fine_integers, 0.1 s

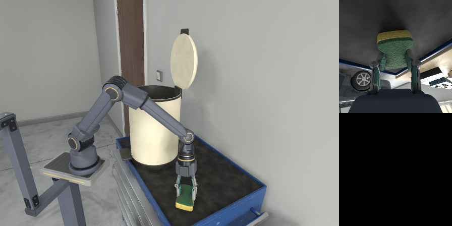R 578 -28 29, 11 -25 -96, 99 -2 12, 46. Camera 645 -592 589, -23 90 -38, 96 26 3
57754,-2837,2860,20750,19957,-1300,4552

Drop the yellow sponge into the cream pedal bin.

57708,-2816,3160,20763,19958,-1323,4387
